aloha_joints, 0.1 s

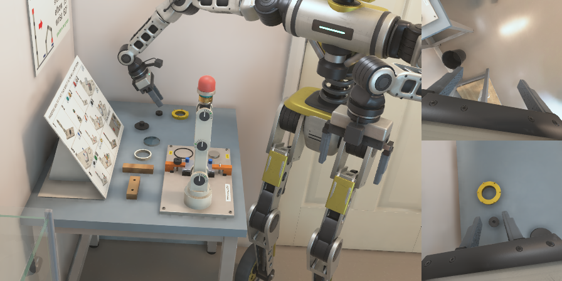R joints 43 84 -112 51 142 -73 -5, 95 -599 63, -33 44 -83, 80 61 0, 42. L joints 90 38 -76 77 -93 104 -142, 528 235 353, 0 0 -100, 0 100 0, 110. Torso joints 455. Base. Camera 1469 452 936, -74 -44 -51, -55 83 8
[1.571, 0.669, -1.322, 1.339, -1.629, 1.813, -2.478, 1.00, 0.754, 1.472, -1.963, 0.897, 2.475, -1.274, -0.087, 0.38, 0.455, 0.000, 0.000, 0.000]

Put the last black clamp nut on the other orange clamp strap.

[1.572, 0.668, -1.322, 1.338, -1.629, 1.814, -2.478, 1.00, 0.739, 1.451, -1.965, 0.872, 2.493, -1.271, -0.097, 0.38, 0.455, 0.000, 0.000, 0.000]
